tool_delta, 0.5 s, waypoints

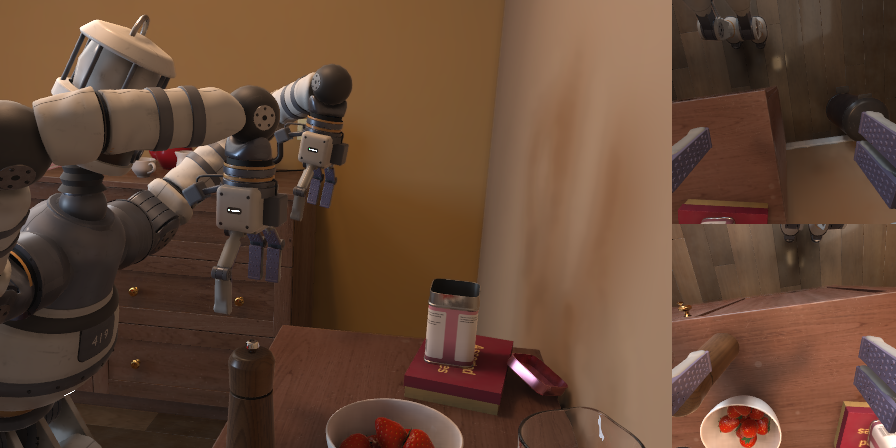R -104 300 821, -2 100 1, 27 0 96, 120. L -39 271 1187, -15 99 4, 27 0 96, 120. Camera 1317, 1 24 97, 100 -4 0

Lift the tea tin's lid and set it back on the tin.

R502499543500500500500 L474500576500510500500
